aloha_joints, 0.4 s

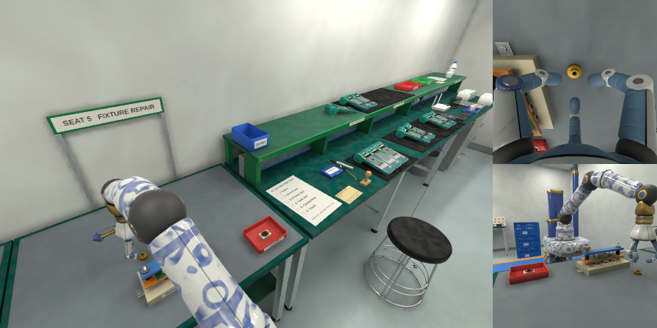R joints -13 50 -3 68 3 62 39, 633 109 57, 0 0 -100, 87 -50 0, 43, tips 0 -30 135, 25 15 132, -25 15 132. Torso joints 431. Base. Camera 12 99 723, 68 -49 -54, -58 -81 0
[-0.220, 0.868, -0.055, 1.194, 0.045, 1.077, 0.683, 0.30, 0.000, -0.030, 0.135, 0.025, 0.015, 0.132, -0.025, 0.015, 0.132, 0.431, 0.000, 0.000, 0.000]

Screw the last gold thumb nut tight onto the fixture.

[-0.220, 0.871, -0.055, 1.198, 0.046, 1.069, 0.686, 0.26, 0.000, -0.028, 0.132, 0.018, 0.010, 0.129, -0.018, 0.011, 0.129, 0.431, 0.000, 0.000, 0.000]
